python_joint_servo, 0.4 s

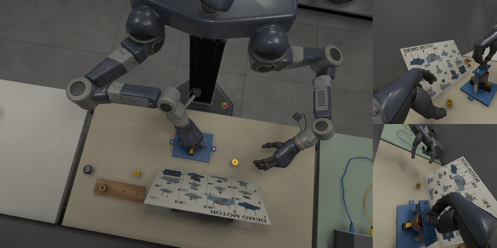R joints 31 87 -83 120 66 -69 41, 378 12 1021, 2 -1 -100, 63 77 0, 0, tips 16 42 122, 23 55 124, 6 56 124, -10 40 65, -21 39 59. L joints 104 69 -91 104 125 -58 -31, 397 286 1012, 6 -62 -78, -89 33 -32, 72, tips 15 -3 125, 23 -90 125, 6 -90 126, -10 -41 66, -21 -39 60. Torso joints 588. Base. Camera 603 33 2010, -27 -6 -96, -18 98 -1
right.servo_j([0.541, 1.523, -1.456, 2.095, 1.157, -1.202, 0.716])
right.gripper.move(0.000)
right.move_thumb(0.016, 0.042, 0.122)
right.move_index(0.023, 0.055, 0.124)
right.move_middle(0.006, 0.056, 0.124)
right.move_ring(-0.010, 0.040, 0.065)
right.move_little(-0.021, 0.039, 0.059)
left.servo_j([1.822, 1.202, -1.588, 1.820, 2.190, -1.004, -0.533])
left.gripper.move(0.072)
left.move_thumb(0.015, -0.003, 0.125)
left.move_index(0.023, -0.090, 0.125)
left.move_middle(0.006, -0.090, 0.126)
left.move_ring(-0.010, -0.041, 0.066)
left.move_little(-0.021, -0.039, 0.060)
torso.move(0.588)
base.move(0.000, 0.000, 0.000)

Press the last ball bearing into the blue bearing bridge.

right.servo_j([0.541, 1.503, -1.482, 2.093, 1.127, -1.189, 0.719])
right.gripper.move(0.003)
right.move_thumb(0.015, 0.037, 0.124)
right.move_index(0.023, 0.056, 0.125)
right.move_ring(-0.010, 0.040, 0.064)
right.move_little(-0.021, 0.039, 0.057)
left.servo_j([1.819, 1.202, -1.588, 1.817, 2.189, -1.003, -0.532])
left.move_thumb(0.015, -0.002, 0.125)
